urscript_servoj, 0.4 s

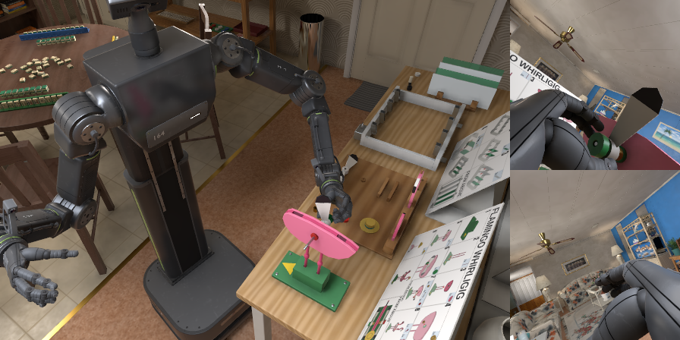R joints -15 15 66 131 -86 67 -155, 345 -409 385, 67 70 -24, 73 -58 35, 81, tips 13 -10 103, 18 89 104, 3 90 105, -11 90 102, -24 88 86. L joints 34 52 -69 90 51 38 77, 534 139 220, 22 -97 0, -90 -21 -37, 31, tips 13 -17 105, 20 -61 106, 5 -61 105, -8 -34 55, -18 -33 50. Torso joints 826. Base. Camera 868 -386 981, -54 47 -70, 69 73 -4
servoj([-0.2573, 0.2539, 1.1567, 2.2911, -1.4938, 1.1614, -2.7119]) # right
rq_move(0) # right
set_thumb([0.013, -0.010, 0.103]) # right
set_index([0.018, 0.089, 0.104]) # right
set_middle([0.003, 0.090, 0.105]) # right
set_ring([-0.011, 0.090, 0.102]) # right
set_little([-0.024, 0.088, 0.086]) # right
servoj([0.5923, 0.9113, -1.2128, 1.5719, 0.8948, 0.6603, 1.3364]) # left
rq_move(155) # left
set_thumb([0.013, -0.017, 0.105]) # left
set_index([0.020, -0.061, 0.106]) # left
set_middle([0.005, -0.061, 0.105]) # left
set_ring([-0.008, -0.034, 0.055]) # left
set_little([-0.018, -0.033, 0.050]) # left
set_torso([0.826])
set_base([0.000, 0.000, 0.0000])

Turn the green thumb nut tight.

servoj([0.6025, 0.9046, -1.2171, 1.5530, 0.8813, 0.6727, 1.3475]) # left
rq_move(237) # left
set_thumb([0.012, -0.025, 0.105]) # left
set_index([0.020, -0.052, 0.106]) # left
set_middle([0.005, -0.053, 0.105]) # left
set_little([-0.017, -0.033, 0.050]) # left
